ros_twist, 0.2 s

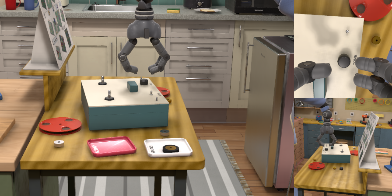R 658 -105 123, 0 -1 -100, -92 -38 1, 36, tips 0 -30 158, 15 28 160, -15 29 160. Base. Camera 354 1443 512, 18 -94 -29, -98 -19 2

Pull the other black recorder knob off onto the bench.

twist: {linear: {x: -0.005, y: 0.000, z: -0.019}, angular: {x: 0.00, y: 0.00, z: 0.00}}
gripper: {position: 0.035}
thumb: {thumb_x: 0.000, thumb_y: 0.011, thumb_z: 0.000}
index: {index_x: 0.000, index_y: -0.013, index_z: 0.000}
middle: {middle_x: 0.000, middle_y: -0.012, middle_z: 0.000}
cmd_vel: {linear: {x: 0.000, y: 0.000}, angular: {z: 0.00}}
